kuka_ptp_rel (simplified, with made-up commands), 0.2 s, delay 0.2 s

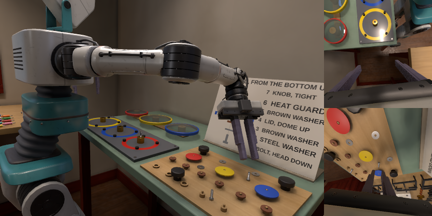R joints 93 72 -100 81 67 -108 -47, 376 -623 72, -33 -47 -82, 81 -59 1, 24. L joints 88 90 -73 120 106 -98 -58, 329 377 135, 0 -17 -99, -100 0 0, 128. Torso joints 360. Base. Camera -190 -850 308, 67 71 -19, 73 -68 4

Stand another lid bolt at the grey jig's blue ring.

R: PTP_REL {A1 0.30, A2 3.53, A3 2.24, A4 -1.30, A5 5.01, A6 3.34, A7 -3.20}
